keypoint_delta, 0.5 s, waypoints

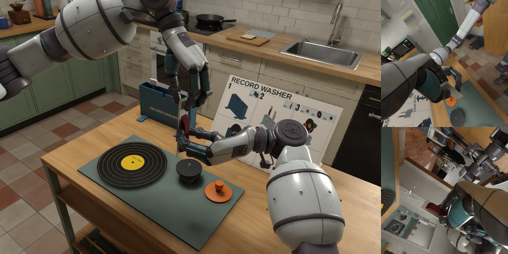R 12 427 605, -81 1 59, -59 0 -81, 17, tips 22 38 153, 29 75 155, 6 78 155. L -1 329 618, -2 100 -3, -75 0 66, 20, tips 22 -36 153, 30 -76 154, 6 -76 154. Base. Camera 698, 3 55 83, 100 -5 0

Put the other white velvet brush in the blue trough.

R500500500491500488508500512t500520493i500485495m500492497 L500500500510500491489500509t500492500i500503500m500509500 B500500500
